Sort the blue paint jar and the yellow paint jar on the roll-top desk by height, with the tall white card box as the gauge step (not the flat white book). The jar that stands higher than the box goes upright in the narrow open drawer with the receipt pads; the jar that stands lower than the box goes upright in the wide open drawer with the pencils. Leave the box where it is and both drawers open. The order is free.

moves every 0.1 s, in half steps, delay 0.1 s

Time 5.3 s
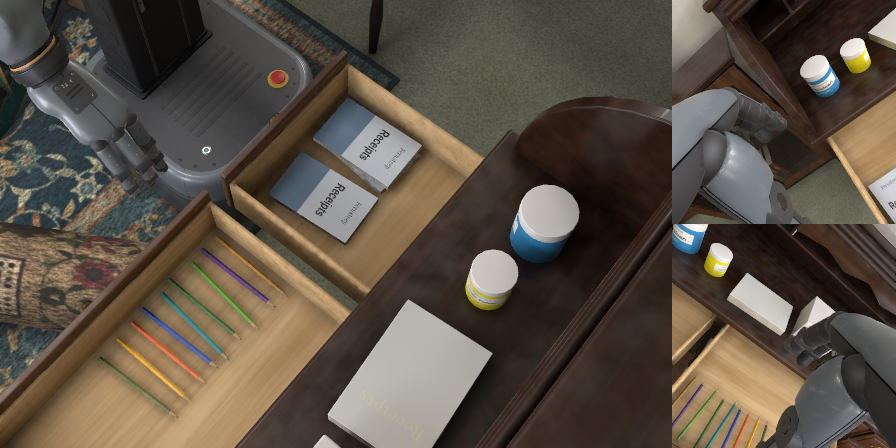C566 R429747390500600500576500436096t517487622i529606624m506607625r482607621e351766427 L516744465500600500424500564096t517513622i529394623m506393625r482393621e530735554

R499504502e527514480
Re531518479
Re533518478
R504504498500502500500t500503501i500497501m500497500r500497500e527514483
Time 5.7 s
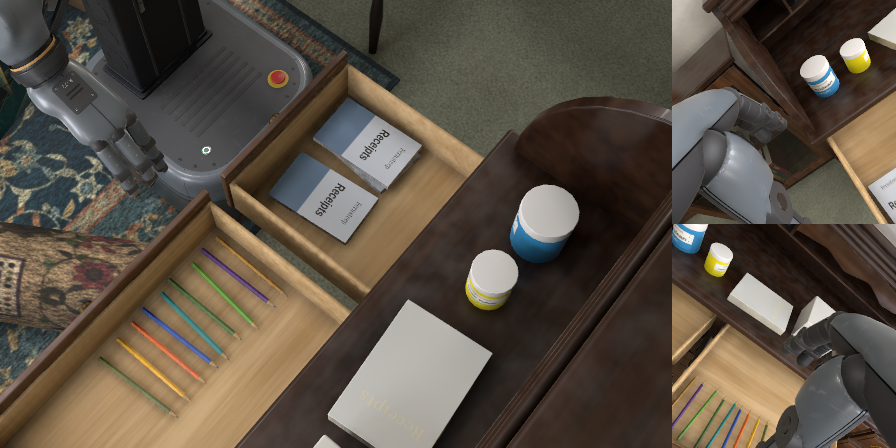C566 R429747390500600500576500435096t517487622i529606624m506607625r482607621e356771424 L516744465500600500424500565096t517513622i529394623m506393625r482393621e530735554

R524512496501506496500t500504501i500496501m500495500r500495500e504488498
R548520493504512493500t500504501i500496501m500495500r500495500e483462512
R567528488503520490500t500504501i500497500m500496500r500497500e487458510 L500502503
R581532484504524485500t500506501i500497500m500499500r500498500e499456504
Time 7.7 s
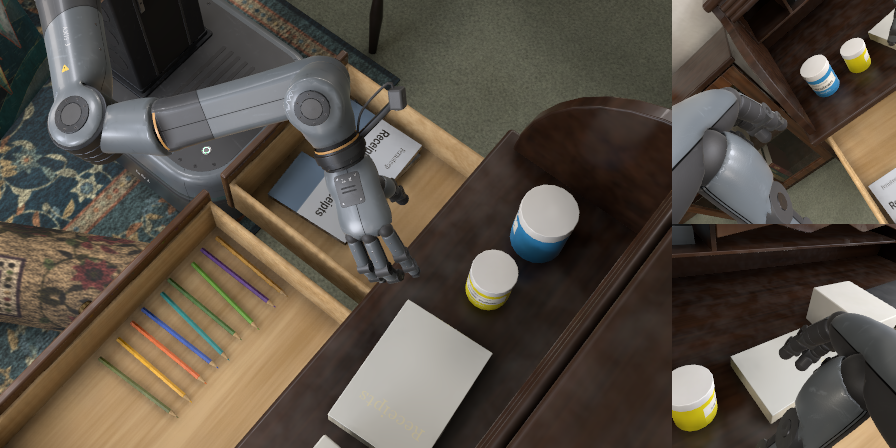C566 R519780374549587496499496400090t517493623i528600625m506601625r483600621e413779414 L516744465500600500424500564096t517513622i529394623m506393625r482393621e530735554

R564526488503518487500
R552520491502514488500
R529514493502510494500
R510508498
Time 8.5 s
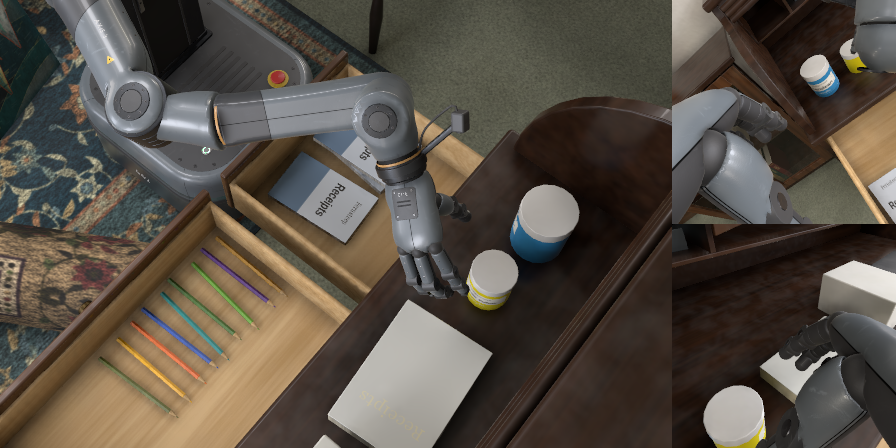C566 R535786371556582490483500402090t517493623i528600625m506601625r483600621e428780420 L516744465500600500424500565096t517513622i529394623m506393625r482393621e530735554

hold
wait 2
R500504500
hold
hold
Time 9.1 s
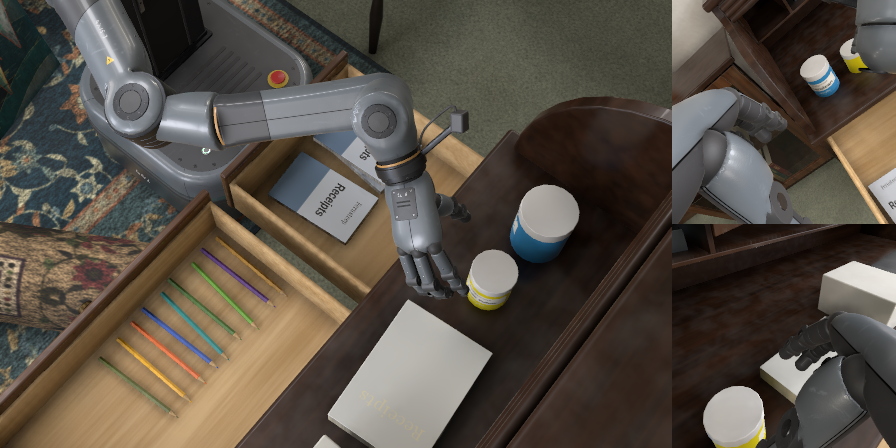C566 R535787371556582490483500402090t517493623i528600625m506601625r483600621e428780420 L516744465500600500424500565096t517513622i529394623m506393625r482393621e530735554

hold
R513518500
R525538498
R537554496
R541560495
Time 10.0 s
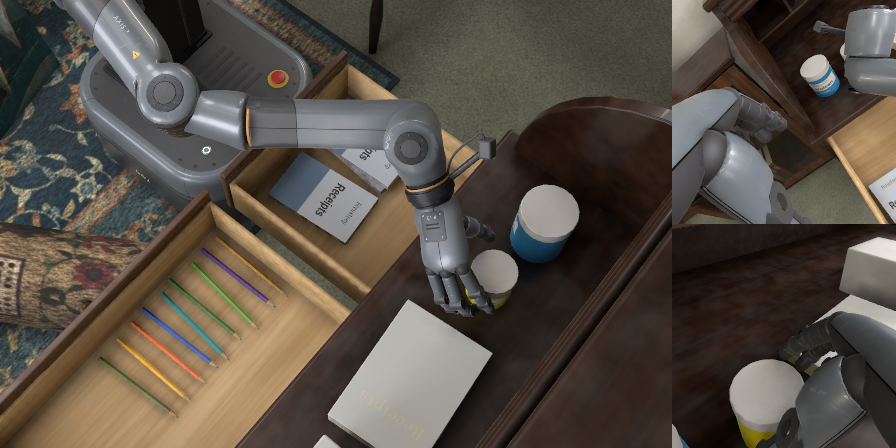C566 R548804370556582490483500401090t517493623i528600625m506601625r483600621e440784428 L516744465500600500424500564096t517513622i529394623m506393625r482393621e530735554

R510518498
R503506500
hold
hold
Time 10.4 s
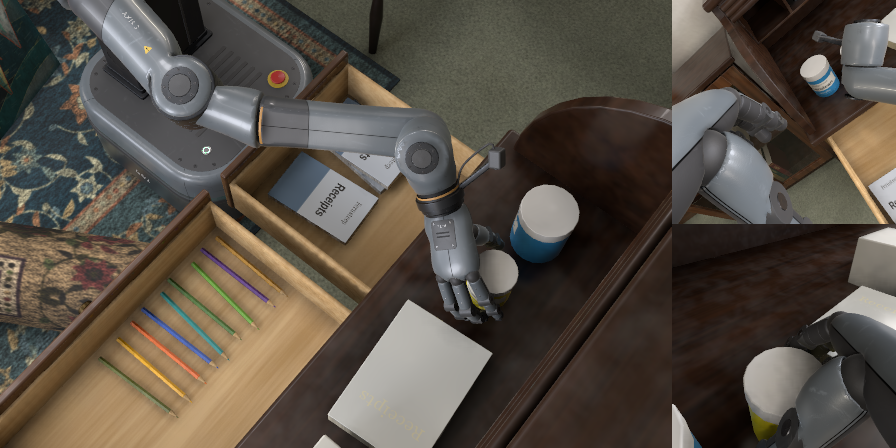C566 R550807369556582490483500401090t517493623i528600625m506600625r483600621e442784430 L516744465500600500424500565096t517513622i529394623m506393625r482393621e530735554

Rt500504500i500497500m500497500r500497500
Rt500506500i500495500m500495500r500495500
Rt500506500i500495500m500495500r500495500
Rt500506500i500495500m500495500r500495500
Rt500506500i500495500m500495500r500495500
Rt500506500i500495500m500495500r500495500
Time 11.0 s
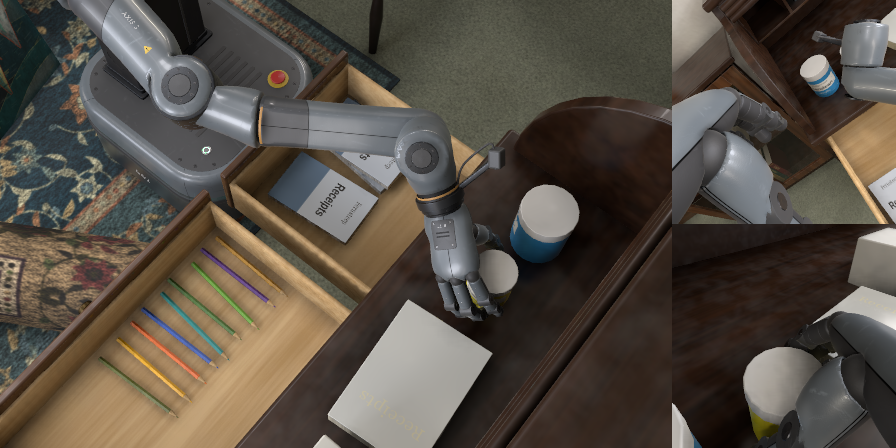C566 R550807369556582490483500402077t517500623i528593625m506595625r483594621e442784430 L516744465500600500424500565096t517513622i529394623m506393625r482393621e530735554

Rt500506500i500495500m500495500r500495500
Rt500505500i500495500m500495500r500495500
Rt500505500i500495500m500495500r500495500
Rt500505500i500495500m500495500r500495500
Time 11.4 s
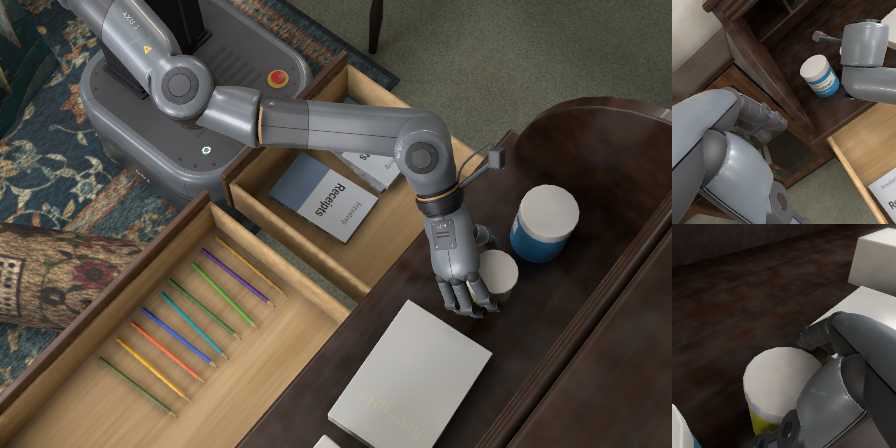C566 R550807369556582490483500402062t517508623i527586625m506588625r484587621e442784430 L516744465500600500424500565096t517513622i529394623m506393625r482393621e530735554

Rt500505500i500495500m500500501r500495500
Rt500507500m500498500r500495500
Rt501524497i499488499m500493499
Rt503538491i498479497m500488497
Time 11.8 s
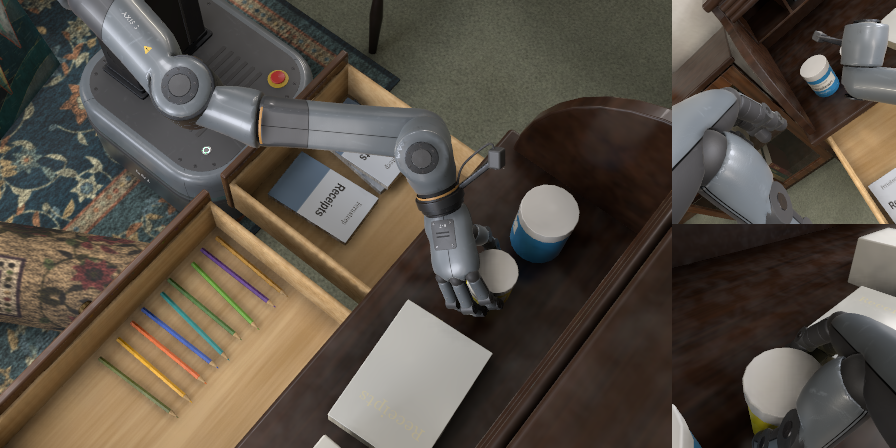C566 R550807369556582490483500402058t517510623i527584625m506586625r484581621e442784430 L516744465500600500424500565096t517513622i529394623m506393625r482393621e530735554

R499498502t504542488i498476496m500486497
R496480502t504542488i498473495m500483497r500499500
R491460508r500493499e489476485
R469456529500502500500
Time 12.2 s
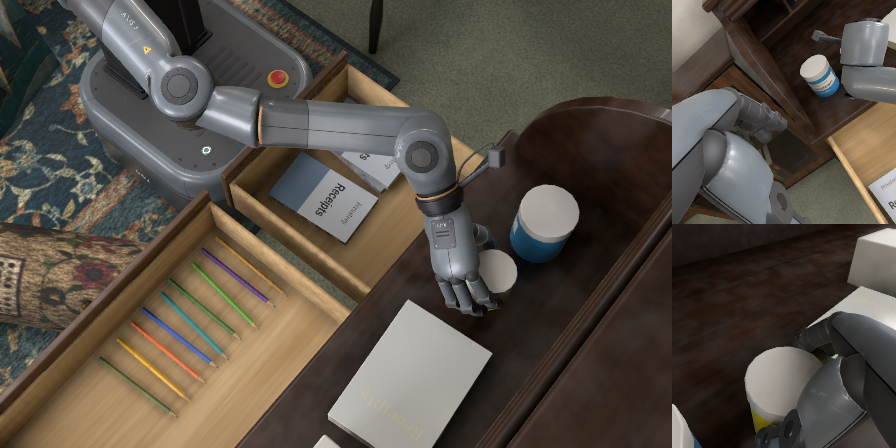C566 R549805369556582490483500402055t516513623i527583625m506587625r484580621e442784429 L516744465499600500424500565096t517513622i529394623m506393625r482393621e530735554

R441466550500504500500t506542487
R425482563500506500500
R418494568500508500500e426524467
R411502564502508501500e425520472
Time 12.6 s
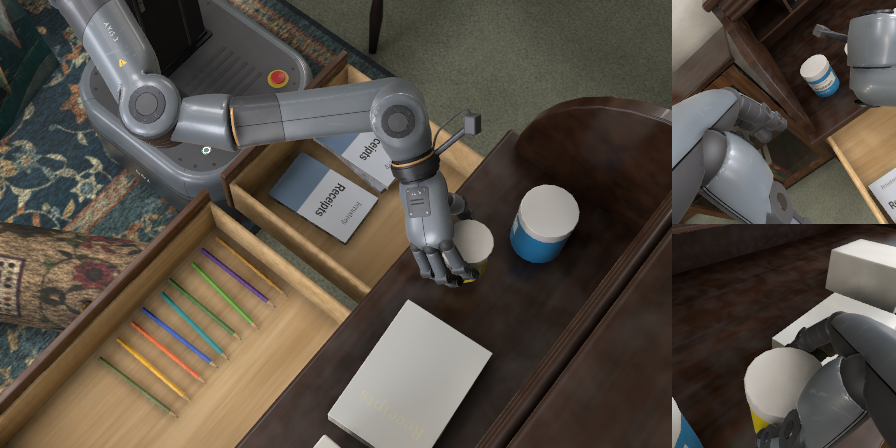C566 R536798381556582488479500402055t516513624i527583625m506586625r485579621e425788420 L516744465499600500424500565096t517513622i529394623m506393625r482393621e530735554

R407502550502506501500
R401502520502506501500
R396502487502506501500
R402502458499506502500e413494486
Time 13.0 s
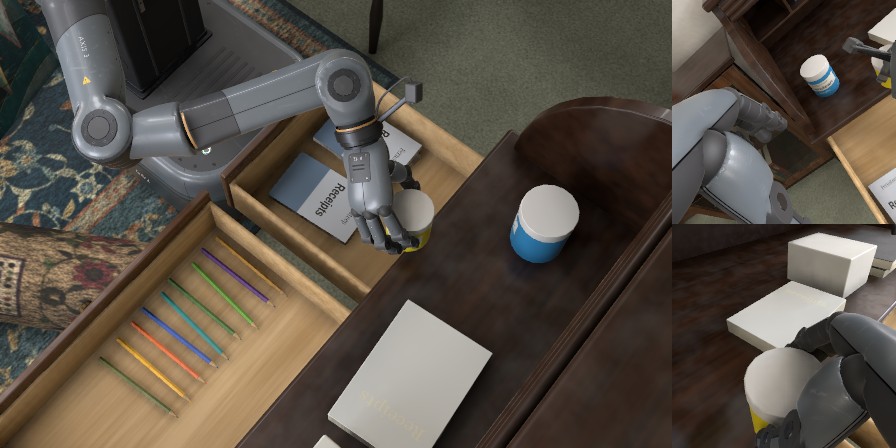C566 R515798388556582485474500403055t516513624i527583625m506586625r485579621e407792416 L516744465499600500424500565096t517513622i529394623m506393625r482393621e530735554

R412502438499504502500e418486489
R418502427502504501500t507543487e424484495
R419502425502504501500e429482498
R419500425500504500500e432478501
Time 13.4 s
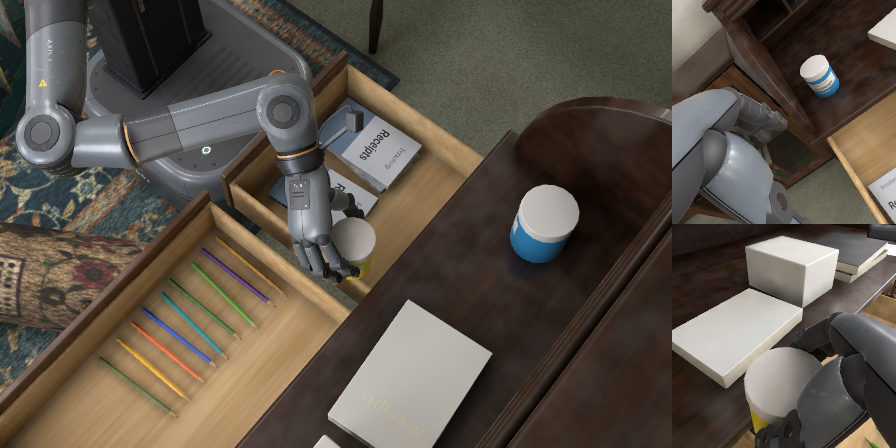C566 R496799374555582483471500404055t517512624i527583625m506586625r485578621e389790415 L516744465499600500424500565096t517513622i529394623m506393625r482393621e530735554

R420500427500504500500e434478505
R419502425500506500500e440476507
R422504428e447476508
R433518437497504500500e456486510
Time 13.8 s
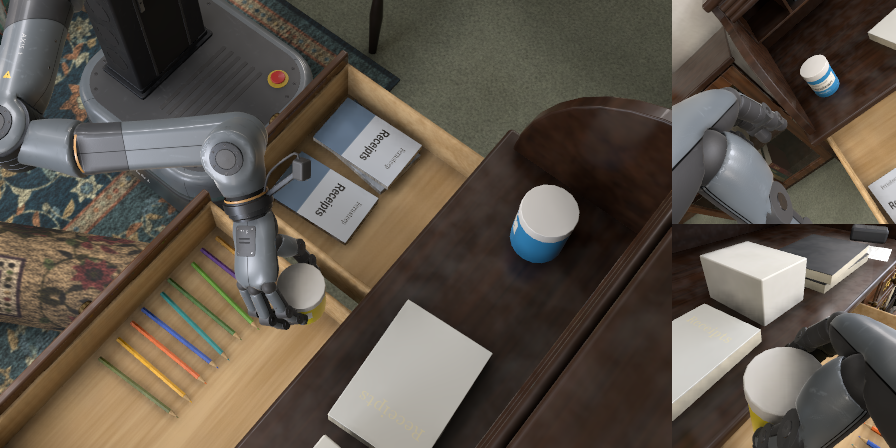C566 R481799359554582482468501405055t518512624i527583625m506585625r485578621e378787416 L516744465499600500424500565096t517513622i529394623m506393625r482393621e530735554

R445532450497504500500e467492509
R467540470
R488538490
R498524499
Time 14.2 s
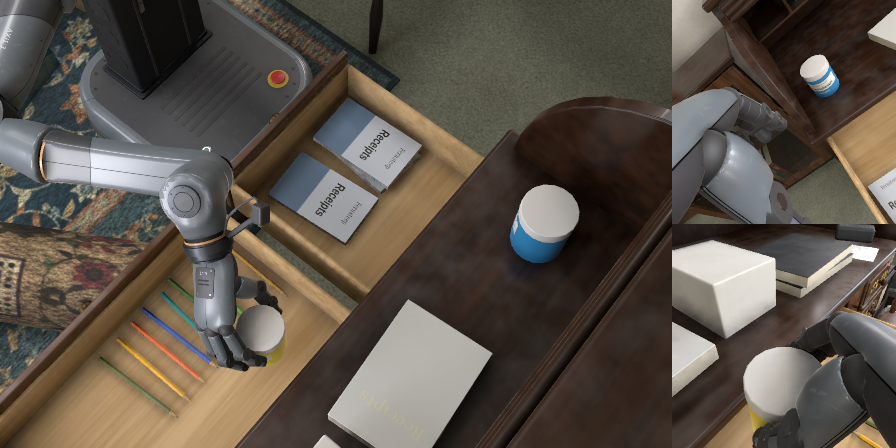C566 R469806348554582480466500406055t518512624i527583625m506585625r485578621e370786418 L516744465500600500424500565096t517513622i529394623m506393625r482393621e530735554

hold
hold
hold
hold
R500518503
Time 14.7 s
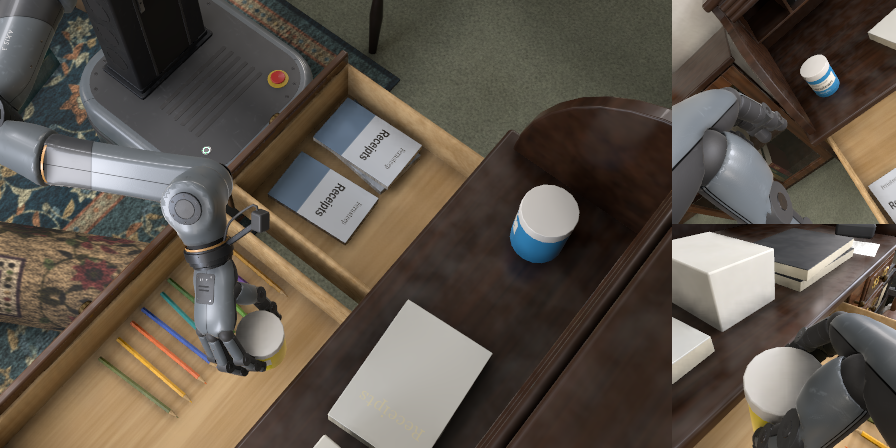C566 R469808348554582480466500406055t518512624i527583625m506585625r485578621e370787418 L516744465500600500424500564096t517513622i529394623m506393625r482393621e530735554

R500540503t504543487
R500564500
R500578500
R502588501e502526507
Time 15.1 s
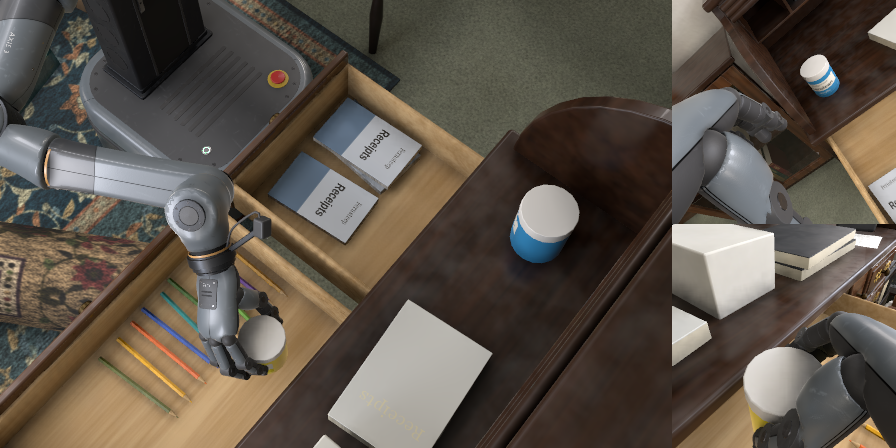C566 R470818348554582480466500406055t518512624i527583625m506585625r485578621e370792420 L516744465500600500424500565096t517513622i529394623m506393625r482393621e530735554

R500590500e501526508
R499578502e504526508
R499562502e503520505
R497544500
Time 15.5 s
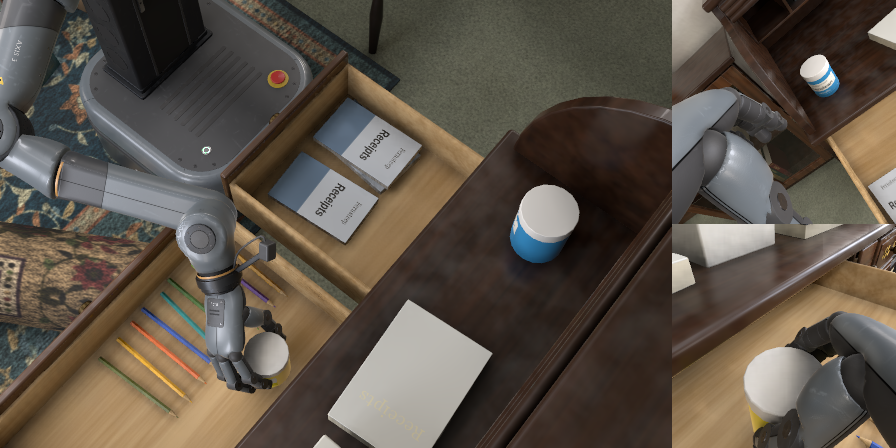C566 R470836348554582480466500406055t518512624i527583625m506585625r485578621e371799422 L516744465500600500424500565096t517513622i529394623m506393625r482393621e530735554

R499530502
R500514500
hold
hold
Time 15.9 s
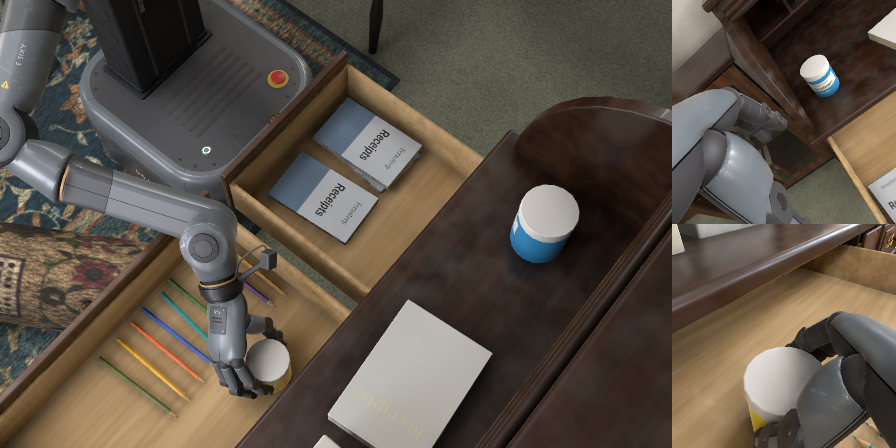C566 R470841348554582480466500406055t518512624i527583625m506585625r485578621e371800422 L516744465500600500424500565096t517513622i529394623m506393625r482393621e530735554

hold
Rt501523496i499487499m500492499r500498500
R499502502t499500500i500499500m500499500r500500501
Rt500499500i500501500m500501500r500501500 L500502500
R497500500t500499500i500502500m500502500r500502500
Rt500499500i500502500m500502500r500503499
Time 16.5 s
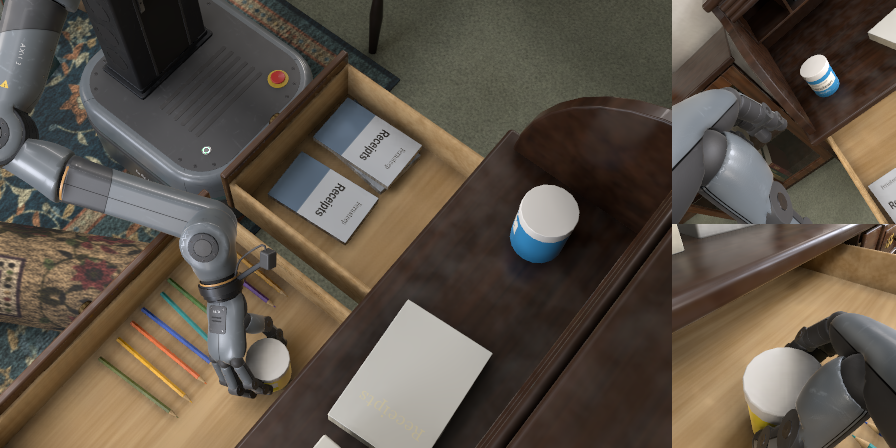C566 R469841348554582480466500406060t518509624i527585625m506587625r485578621e371800422 L516744465500600500424500564096t517513622i529394623m506393625r482393621e530735554

Rt500499500i500502500m500503500r500503500
R500498500t500491499i501507500m500508500r499509500
R497494500t500488500i501512500m500512500r499514500
R496478502t499485500i501515500m500515500r498517500
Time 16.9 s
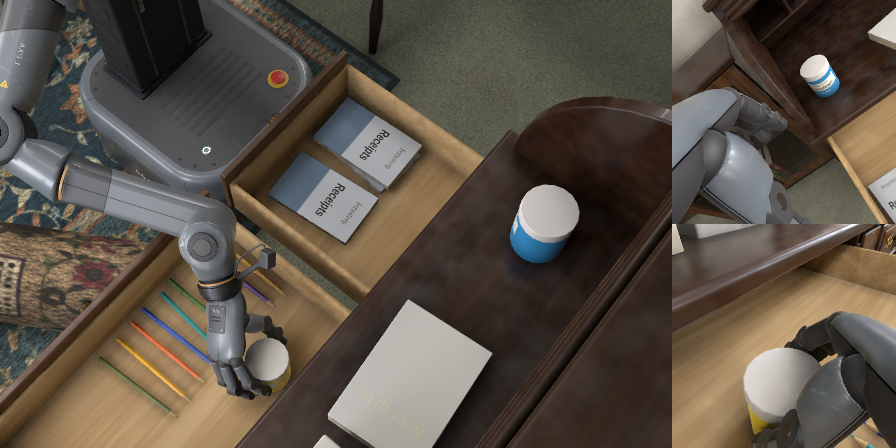C566 R469841348554582480466500406071t518504623i528590625m506593625r484586621e370800422 L516744465500600500424500564096t517513622i529394623m506393625r482393621e530735554

R495456503t500486499i501513499m500512500r499516500
R497434510500498500500t500491498r499509500
R505416519500496500500r499507500e488454490
R520414532502492501500e493454489
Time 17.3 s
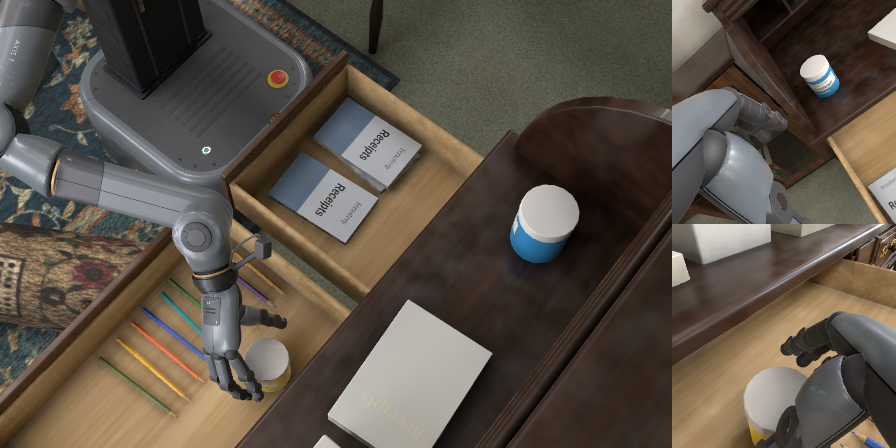C566 R468829350554582481467500406096t517488622i529604624m506607625r482604621e368794421 L516744465500600500424500565096t517513622i529394623m506393625r482393621e530735554

R537416543500488500500e506462487
R549424551500486500500
R556430551502484501500
R566436549502484501500
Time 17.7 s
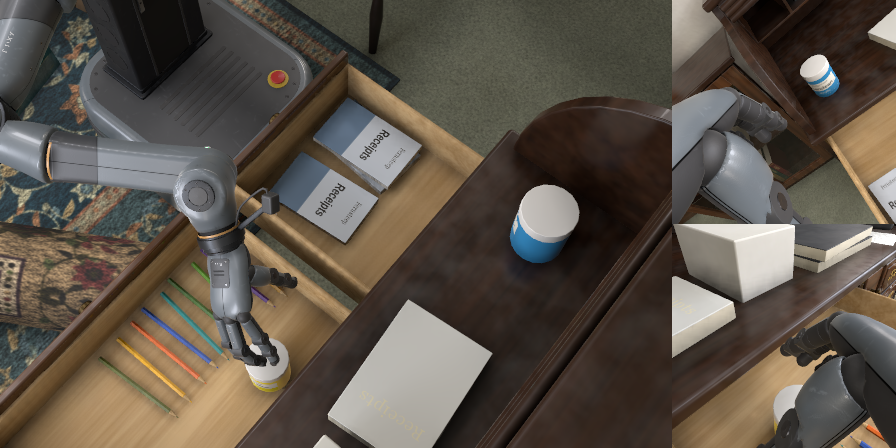C566 R477811360556582486475500403096t517487622i529604624m506607625r482607621e371788418 L516744465500600500424500564096t517513622i529394623m506393625r482393621e530735554

R578444544500484500500
R587458536500484500500
R594466531501484498500e584492483
R596470528501486498500
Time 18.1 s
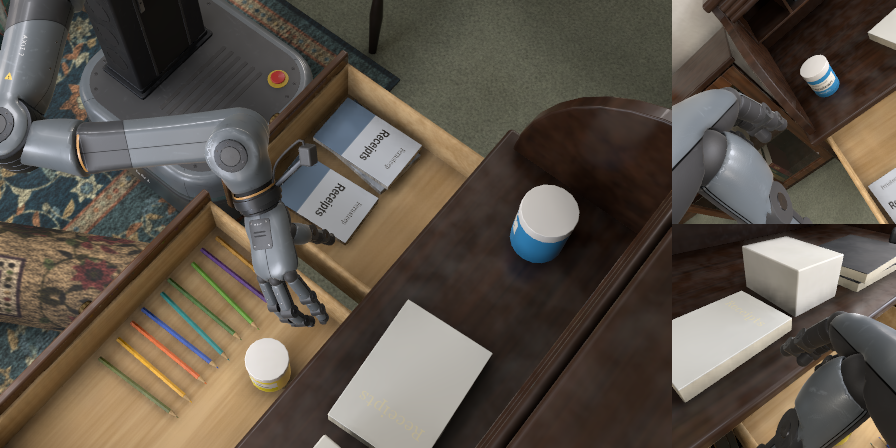C566 R494799369556582493487500401096t517487622i529604624m506607625r482607621e387788415 L516744465500600500424500564096t517513622i529394623m506393625r482393621e530735554

R598470529500486500500
R598472529500486500500
R598472526498486499500
R598472526498486499500
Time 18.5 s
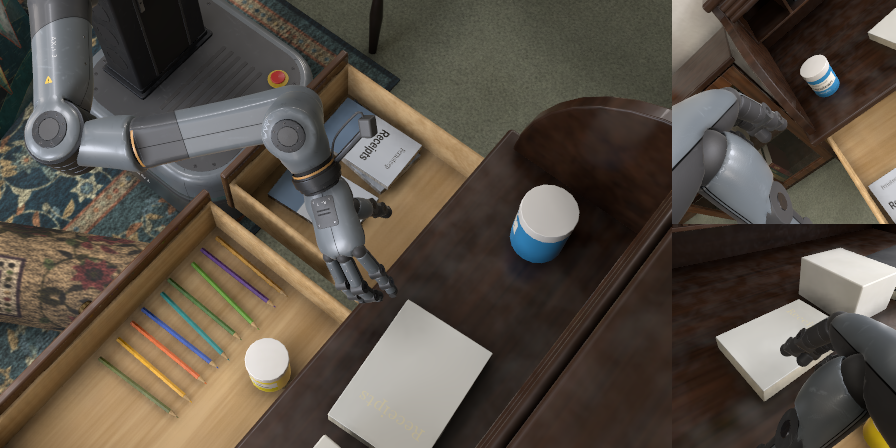C566 R516792376557582499498500400096t517487622i529604624m506607625r482607621e407787415 L516744465500600500424500564096t517513622i529394623m506393625r482393621e530735554

R598472526501486498500
R599472527501486498500e589466521
R596472528498488499500e583456525
R591472525498488499500e581456530
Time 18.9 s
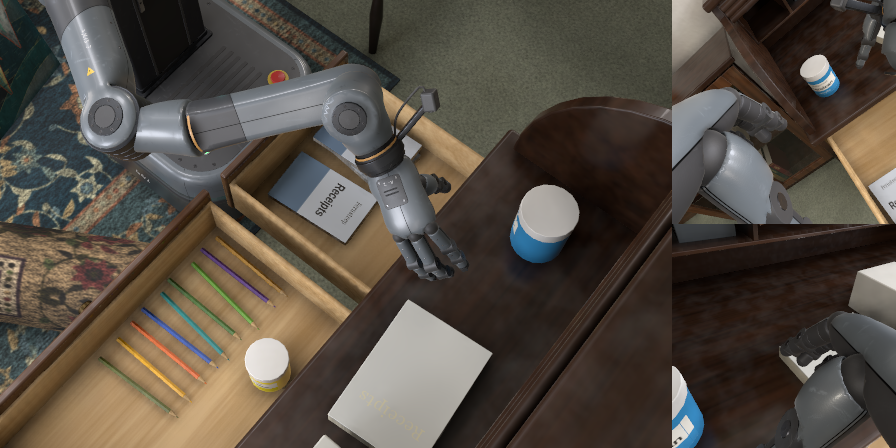C566 R538785382556582506509500400096t517487622i529604624m506607625r482607621e426780419 L516744465500600500424500564096t517513622i529394623m506393625r482393621e530735554

R579476521500488497500
R560484516500492497500
R541490510498496499500
R520496504
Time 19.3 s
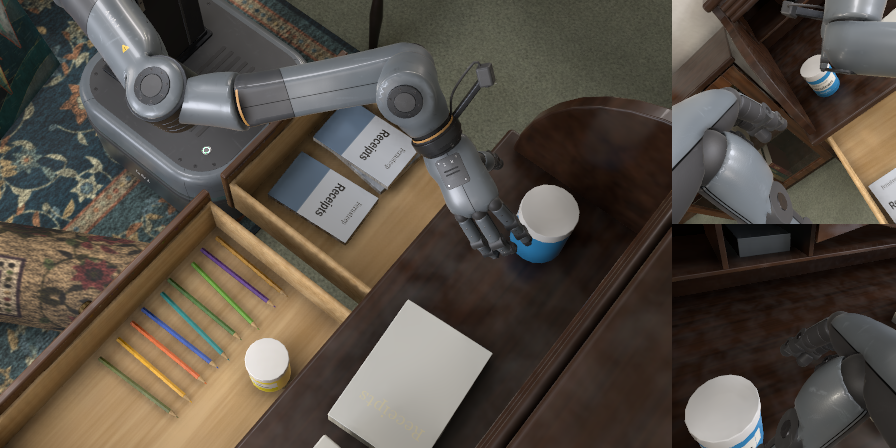C566 R554780387556582510517500401096t517487622i529604624m506607625r482607621e439774426 L516744465500600500424500564096t517513622i529394623m506393625r482393621e530735554

hold
R498502499501500498500
hold
R498502499
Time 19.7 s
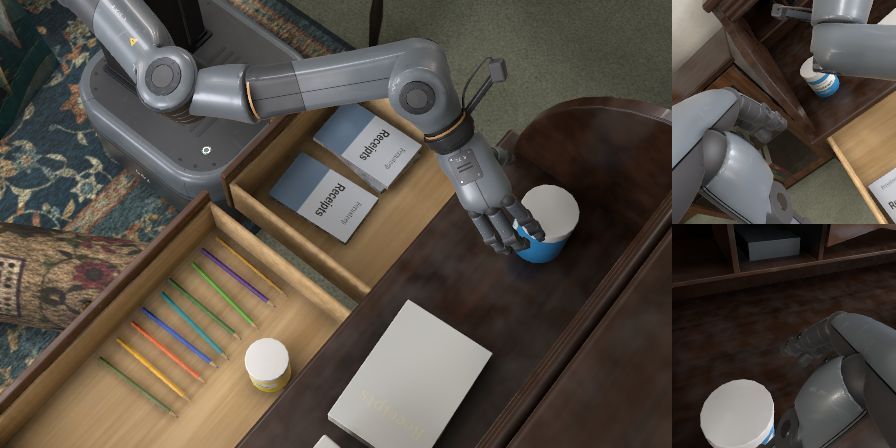C566 R555780387556582510517500402096t517487622i529604624m506607625r482607621e440774426 L516744465500600500424500565096t517513622i529394623m506393625r482393621e530735554

hold
hold
R498504499
hold
hold
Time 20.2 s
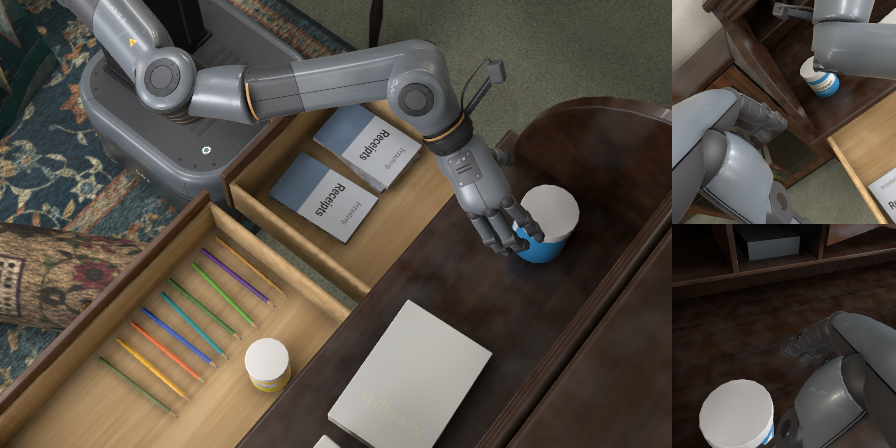C566 R555780387557582510517500402096t517487622i529604624m506607625r482607621e440774426 L516744465500600500424500565096t517513622i529394623m506393625r482393621e530735554

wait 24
R512518502
R523538503
R535554505
R540562505
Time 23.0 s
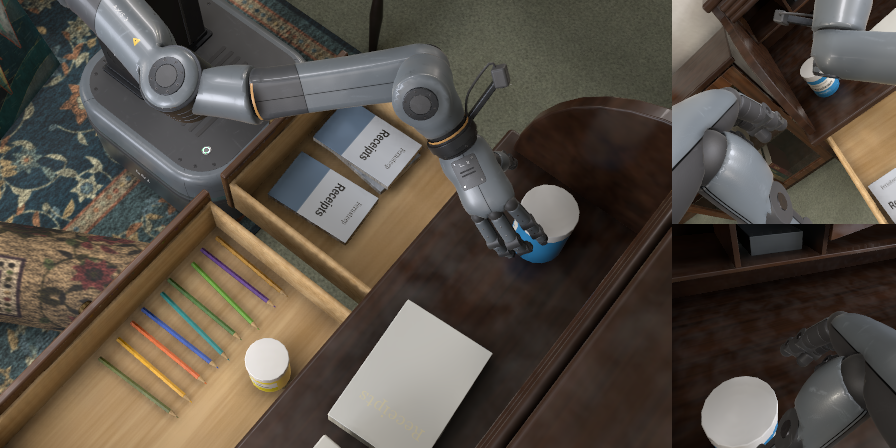C566 R558784387557582510517500402096t517487622i529604624m506607625r482607621e442775428 L515744465500600500424500565096t517513622i529394623m506393625r482393621e530735554

R539560506
R535554508
R529544506
R520534504
